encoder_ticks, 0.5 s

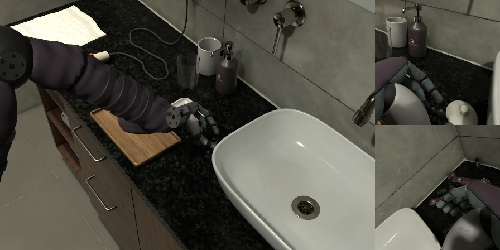R joints 86 -15 78 118 35 12 36, 597 -256 260, 56 63 -53, 60 -76 -27, 114, tips 15 -24 137, 21 109 141, 4 109 141, -13 110 136, -28 111 118. L joints -4 27 -11 112 19 -16 23, 679 263 64, 46 -49 -74, -73 -68 0, 20, tips 15 -16 139, 15 -67 141, 6 -35 80, -9 -32 71, -22 -32 63. Torso joints 438. Camera 165 -302 894, 42 55 -72, 80 -60 0
3028,1880,2932,3386,2445,2181,2463,114,15,-24,137,21,109,141,4,109,141,-13,110,136,-28,111,118,2000,2360,1921,3325,2268,1866,2310,20,15,-16,139,15,-67,141,6,-35,80,-9,-32,71,-22,-32,63,438

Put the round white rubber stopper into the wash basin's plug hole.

3026,1880,2930,3386,2446,2181,2462,114,15,-24,137,21,109,141,4,109,141,-13,110,136,-28,111,118,1949,2412,1877,3246,2313,1902,2299,20,15,-16,139,16,-68,140,6,-35,80,-9,-32,71,-22,-32,62,438
